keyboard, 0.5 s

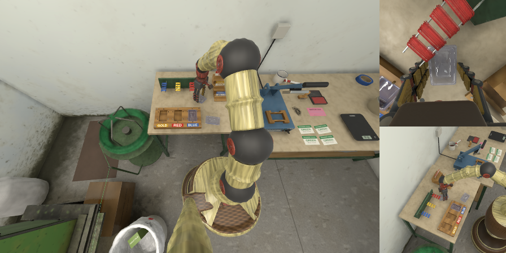R 77 774 632, 0 100 1, 67 0 74, 68. Base. Camera 1608, 0 90 44, 100 0 0

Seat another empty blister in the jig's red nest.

> a6 r24 s6 e4 x5
